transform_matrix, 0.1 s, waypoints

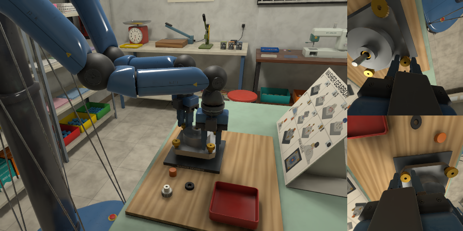R 598 -90 932, 0 0 -100, -100 9 0, 32. L 503 44 933, 0 -1 -100, -75 66 0, 31. Base. Camera 577 -752 1367, -13 89 -44, 99 13 -3
right matrix: -0.093 -0.996 0.001 0.598 -0.996 0.093 -0.001 -0.090 0.001 -0.001 -1.000 0.932; gripper: 0.032
left matrix: -0.658 -0.753 -0.004 0.503 -0.753 0.658 -0.005 0.044 0.006 -0.001 -1.000 0.933; gripper: 0.031
base: 0.000 0.000 0.000

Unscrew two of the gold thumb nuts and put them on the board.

right matrix: -0.098 -0.995 0.000 0.598 -0.995 0.098 -0.001 -0.090 0.001 0.000 -1.000 0.932; gripper: 0.000
left matrix: -0.664 -0.748 -0.003 0.503 -0.748 0.664 -0.006 0.044 0.006 -0.002 -1.000 0.933; gripper: 0.000
base: 0.000 0.001 0.000
